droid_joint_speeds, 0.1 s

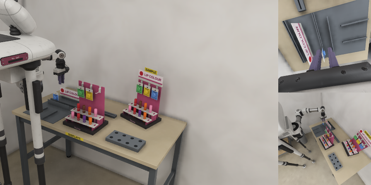R joints -75 95 85 102 84 93 63, 703 205 206, 1 0 -100, -100 0 -1, 20. Torso joints 674. Base. Camera -721 -1113 948, 84 38 -39, 44 -89 8

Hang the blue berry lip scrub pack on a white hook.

[0.05, -0.16, 0.23, -0.70, 0.18, -0.13, 0.67, 0.82, 0.000, 0.000, 0.000, 0.00]
